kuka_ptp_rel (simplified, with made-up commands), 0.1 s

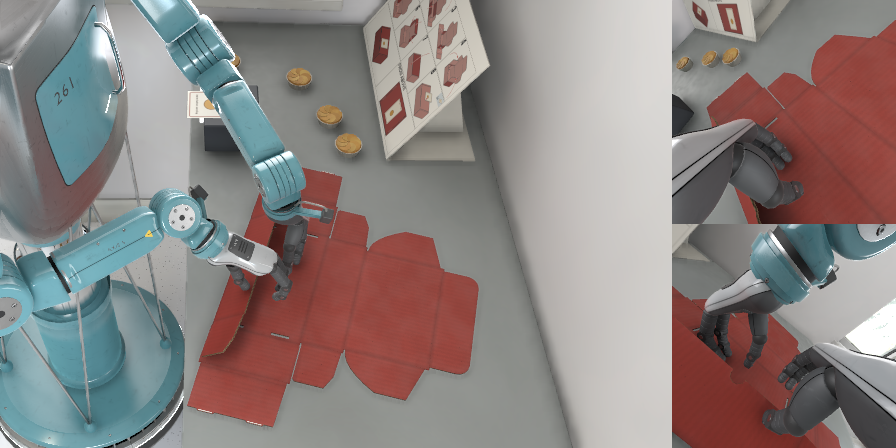R joints 9 11 -46 101 -24 -66 54, 417 -61 840, 17 1 -99, 99 -1 17, 42, tips 15 19 124, 21 76 125, 4 76 125. L joints 38 2 -57 67 22 -89 140, 451 24 807, 8 -49 -87, -4 -87 49, 30, tips 15 -25 124, 21 -70 125, 4 -69 125. Torso joints 407. Base. Camera 567 -756 1956, -4 61 -79, 97 20 11

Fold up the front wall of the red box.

R: PTP_REL {A1 -0.80, A2 0.44, A3 0.38, A4 3.04, A5 0.32, A6 -2.10, A7 -0.63}
R: GRIP(37.8)
R: SET_thumb({thumb_x -1.0, thumb_y -1.6, thumb_z 0.5})
R: SET_index({index_x 0.0, index_y -2.6, index_z 0.0})
R: SET_middle({middle_x 0.0, middle_y -2.6, middle_z 0.0})
L: PTP_REL {A1 -0.03, A2 0.02, A3 -0.02, A4 0.10, A5 -0.03, A6 -0.05, A7 0.05}
L: GRIP(43.0)
L: SET_middle({middle_x -0.5, middle_y -0.8, middle_z 1.0})
